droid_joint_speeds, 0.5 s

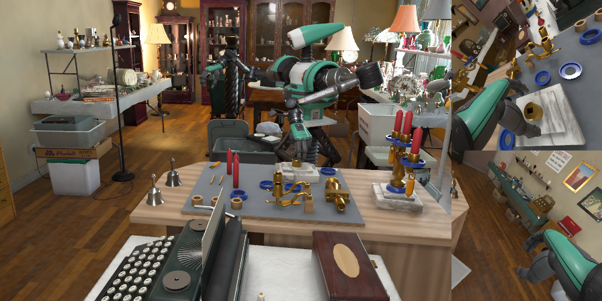R joints 66 69 -43 122 62 -72 39, 500 -232 322, 26 5 -96, 95 17 26, 40, tips 15 19 124, 24 74 125, 6 74 126, -10 40 65, -21 39 60. L joints 35 106 -54 134 54 -87 127, 289 472 113, 0 1 -100, -7 -100 -1, 81, tips 15 1 125, 24 -95 126, 7 -95 126, -10 -41 66, -22 -39 59. Torso joints 347. Base. Camera 976 1735 609, -27 -91 -32, -96 28 0

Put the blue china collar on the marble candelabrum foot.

[0.00, 0.01, 0.00, 0.00, 0.00, 0.00, 0.00, 0.58, 0.000, 0.000, 0.000, 0.000, 0.000, 0.000, 0.000, 0.000, 0.000, 0.000, 0.000, 0.000, 0.000, 0.000, 0.000, -0.03, -0.32, 0.16, -0.58, -0.19, 0.38, -0.88, 0.16, 0.000, 0.000, 0.000, 0.000, 0.000, 0.000, 0.000, 0.000, 0.000, 0.000, 0.000, 0.000, 0.000, 0.000, 0.000, 0.000, 0.000, 0.000, 0.000]
